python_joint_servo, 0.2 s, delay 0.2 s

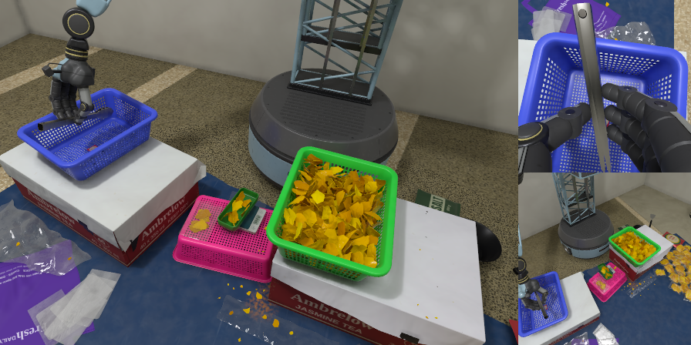R joints 83 92 40 60 -40 25 51, 529 -745 374, 42 -9 -90, -22 -97 0, 13, tips 0 -28 175, 30 3 178, 0 9 177, -30 14 177. Torso joints 338. Camera 1235 48 1038, -70 -17 -70, -29 95 6
arm.servo_j([1.457, 1.613, 0.699, 1.041, -0.690, 0.437, 0.884])
arm.gripper.move(0.013)
arm.move_thumb(0.000, -0.028, 0.175)
arm.move_index(0.030, 0.003, 0.178)
arm.move_middle(0.000, 0.009, 0.177)
arm.move_ring(-0.030, 0.014, 0.177)
torso.move(0.338)

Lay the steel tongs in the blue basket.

arm.servo_j([1.460, 1.595, 0.696, 1.058, -0.689, 0.437, 0.893])
arm.gripper.move(0.000)
arm.move_thumb(0.000, -0.018, 0.172)
arm.move_index(0.030, -0.002, 0.176)
arm.move_middle(0.000, 0.004, 0.175)
arm.move_ring(-0.030, 0.009, 0.176)
torso.move(0.310)
